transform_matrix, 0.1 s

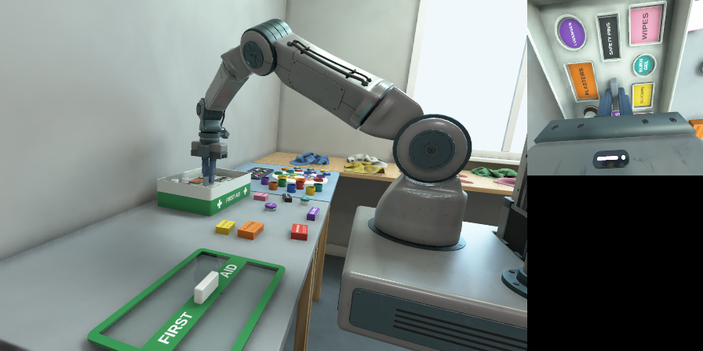R 648 -245 875, 0 0 -100, -100 3 0, 12. Base. Camera 155 599 1097, 33 -92 -20, -94 -35 6
matrix: -0.025 -1.000 -0.002 0.648 -1.000 0.025 0.001 -0.245 -0.001 0.002 -1.000 0.875; gripper: 0.012
base: 0.000 0.000 0.000

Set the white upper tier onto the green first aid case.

matrix: -0.026 -1.000 -0.001 0.648 -1.000 0.026 0.001 -0.246 -0.001 0.001 -1.000 0.875; gripper: 0.026
